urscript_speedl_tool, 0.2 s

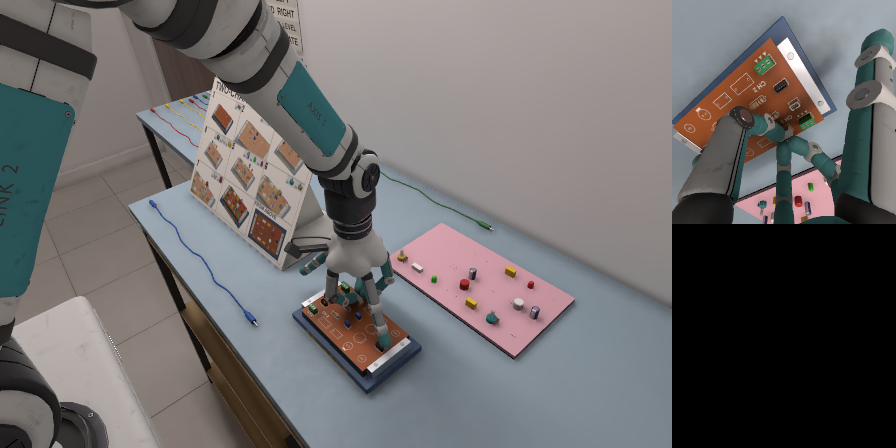R -1 562 517, 1 100 -2, 78 0 62, 8, tips 0 -12 133, 110 -36 132, 7 9 133, -7 9 134, -104 -34 136. Base. Camera 1403, -4 61 79, 100 7 0

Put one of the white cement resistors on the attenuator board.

speedl(in_tool([0.000, 0.000, 0.000, 0.00, 0.00, 0.00]), a=5)
rq_move(248)
set_thumb([0.000, -0.002, 0.007])
set_index([0.000, 0.000, 0.000])
set_middle([0.000, 0.000, 0.000])
set_ring([0.000, 0.005, 0.001])
set_little([0.016, 0.007, 0.016])
set_base([0.000, 0.000, 0.00])
